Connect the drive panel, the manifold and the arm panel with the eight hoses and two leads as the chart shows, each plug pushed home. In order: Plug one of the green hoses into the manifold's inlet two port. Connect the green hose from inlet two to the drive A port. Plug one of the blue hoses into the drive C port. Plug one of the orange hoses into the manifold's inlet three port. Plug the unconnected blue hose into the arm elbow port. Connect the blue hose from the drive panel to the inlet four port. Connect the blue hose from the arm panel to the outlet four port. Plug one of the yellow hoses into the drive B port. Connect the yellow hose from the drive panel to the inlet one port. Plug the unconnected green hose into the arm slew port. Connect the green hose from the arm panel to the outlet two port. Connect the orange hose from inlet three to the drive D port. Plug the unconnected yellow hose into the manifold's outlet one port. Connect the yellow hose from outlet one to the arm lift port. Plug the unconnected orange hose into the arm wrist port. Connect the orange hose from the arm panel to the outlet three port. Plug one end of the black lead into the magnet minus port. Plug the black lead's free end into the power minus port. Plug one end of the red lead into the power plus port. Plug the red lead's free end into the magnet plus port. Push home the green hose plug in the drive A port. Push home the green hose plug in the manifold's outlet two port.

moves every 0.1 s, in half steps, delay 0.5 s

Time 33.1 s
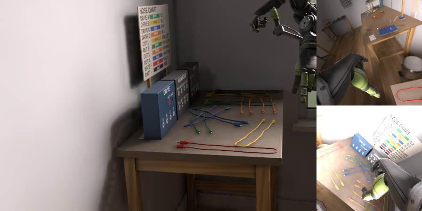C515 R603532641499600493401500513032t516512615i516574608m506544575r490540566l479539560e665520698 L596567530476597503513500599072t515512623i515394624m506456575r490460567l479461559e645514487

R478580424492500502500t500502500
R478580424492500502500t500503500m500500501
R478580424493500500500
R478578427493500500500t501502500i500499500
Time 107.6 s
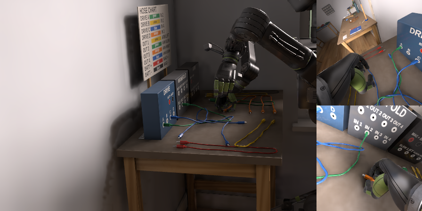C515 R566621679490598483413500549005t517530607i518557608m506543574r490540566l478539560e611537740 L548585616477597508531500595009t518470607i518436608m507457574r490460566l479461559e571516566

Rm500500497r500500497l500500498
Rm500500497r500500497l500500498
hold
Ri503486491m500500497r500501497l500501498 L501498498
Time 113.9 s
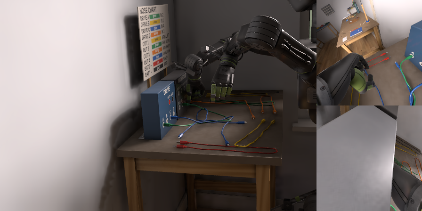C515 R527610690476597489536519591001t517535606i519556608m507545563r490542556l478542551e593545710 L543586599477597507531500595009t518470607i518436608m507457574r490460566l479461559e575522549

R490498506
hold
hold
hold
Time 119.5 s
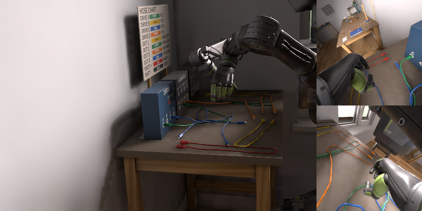C515 R564598662501598521599502486013t517527606i518567608m507543574r490540566l478539560e591546702 L542586599477597507531500595009t518470607i518436608m507457574r490460566l479461559e575521549

R436514474500500500500
R434516475
R444518474502502501500
R459516478501506503500
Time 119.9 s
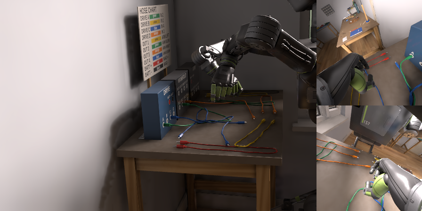C515 R568597655509598518586501450013t517527606i518567608m507543574r490540566l478539560e592547708 L543586599477597507531500595009t518470607i518436608m507457574r490460566l479461559e575521549

R481510489
R497502498
hold
hold
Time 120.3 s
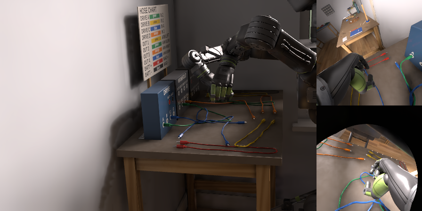C515 R556600649511598516583500445013t517527606i518567608m507543574r490540566l478539560e589553692 L542586599477597507531500595009t518470607i518436608m507457574r490460566l479461559e575521549

R508510502500506500500t500505500i500495500
R514524504500514500500t500503499i500498499
R524538507500524500500t500507497i501494497m500500498r500501498l500501498
R529546506497530501500t500500499i500498499m499500500r500501500l501500500
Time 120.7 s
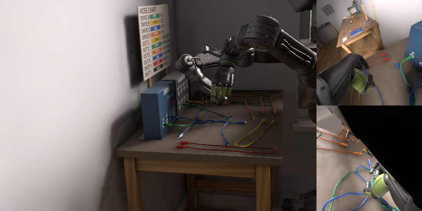C515 R550602645511598516582500442013t517527606i518567608m507543574r490540566l478539560e589557679 L542586599477597507531500595009t518470607i518436608m507457574r490460566l479461559e575521549

R529548506497530501500t500505498i501493498m500500498r500500498l501500498e503530578 Le500502500
R523544504498524499500t500498501i500500501m500500501r500500501l500500501e506536557 Le501500498
R515536502498514499500t501505499i501495499m500500499r500500499l500500499e505536531
R509526501t500498502i499503502m500500502r500500501l500500501e503528511 Le503496499
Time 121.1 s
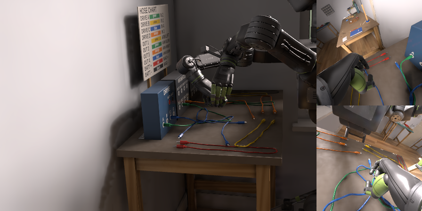C515 R551605645511598516579501439009t517530606i518564608m507543574r490540566l478539560e589557685 L542586599477597507531500595009t518470607i518436608m507457574r490460566l479461559e575521549

R503518502500502500500
R502512501
R502506501
hold
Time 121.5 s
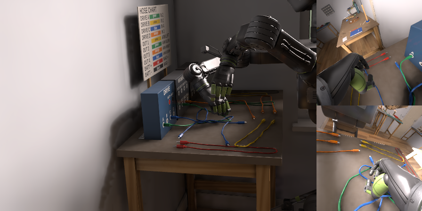C515 R557615646514598513565500424003t517533604i518559606m506543572r490540565l479539558e589563701 L542586599477597507531500595009t518470607i518436608m507457574r490460566l479461559e575521549

hold
Rt500505500i501495500
hold
hold
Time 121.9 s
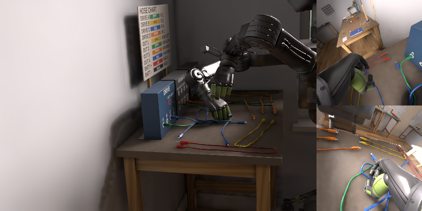C515 R557620646515598512563500422006t518532606i518562608m506543574r490540566l479539559e590567703 L542586599477597507531500595009t518470607i518436608m507457574r490460566l479461559e576521549

Ri500495500
Ri500495500
Rt500496500i500495500
Ri501495500
Ri501495499
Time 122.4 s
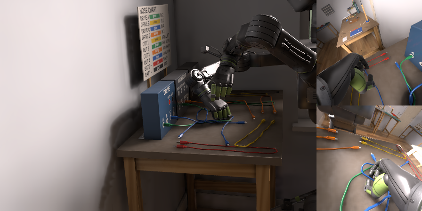C515 R557621646515598512563500422001t518535606i519559608m506543574r490540566l479539559e590567703 L542586599477597507531500595009t518470607i518436608m507457574r490460566l479461559e576521550

Ri501495499
Rt500503499i500498498
Rt501510496i501493495m500500497r500500498l500500498
Rt501515493i502489491r500500497
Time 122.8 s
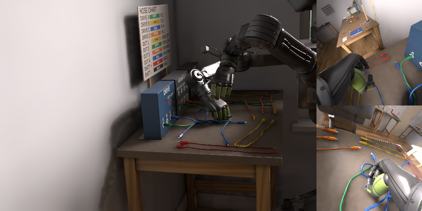C515 R557621646515598512563500422000t518536606i519554608m507543574r490540566l479539559e590567703 L542586599477597507531500595009t518470607i518436608m507457574r490460566l479461559e576521550

Rt501514493m500500497l501500497
Rt501514493i502487491m500500497r500500497
Rm500500497r500500497l501501498
Rm500500497l501501498
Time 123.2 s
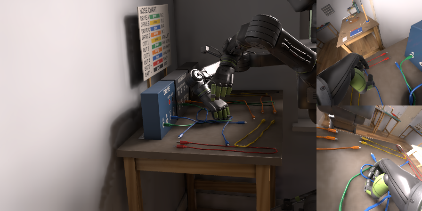C515 R557621646515598512563500422000t518533606i520550608m506543574r490540566l479539559e590567703 L542586599477597507531500595009t518470607i518436608m507457574r490460566l479461559e576521550

R503496502t501510495i502490493m500500497r500500497l500500498
R504492505499498502500t501508497i502492495m500500497l500500498
R507488511499494502500m500500497r500501497l500500498
R512486519500490500500t501508496m500500497l500501498
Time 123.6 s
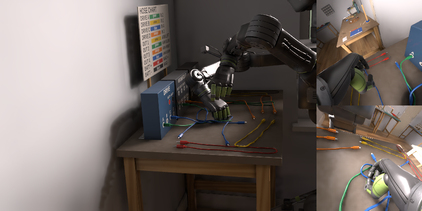C515 R557621646515598512563500422000t518536606i520550608m507543571r490540563l479539556e590567703 L542586599477597507531500595009t518470607i518436608m507457574r490460566l479461559e576521550

R516486528500488500500t501509496r500501498l500501498
R520488537500486500500t501509495i502491494m500501498r499501498
R523492544500484500500l500501499
R524494549500484500500t501510495m500501499r500501499
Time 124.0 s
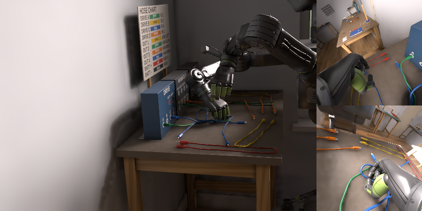C515 R558620647515598512563500422000t518535606i519550608m507543567r490540559l479540554e590567703 L542586599477597507531500595009t518470607i518436608m507457574r490460566l479461559e576521550

R522496550500486500500r500502499
R520496549501488498500i502490493
R520498549501490498500
R519498551500490500500t501511494
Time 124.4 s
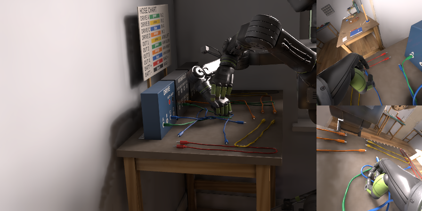C515 R560618652513598513570500428000t517536607i519550608m507544564r490541557l478541551e590565708 L542586599477597507531500595009t518470607i518436608m507457574r490460566l479461559e576521550

R519498551500490500500t501512494i502489492
R518498548500490500500
R515498541500490500500i502488491
R512496530500492500500t501512493
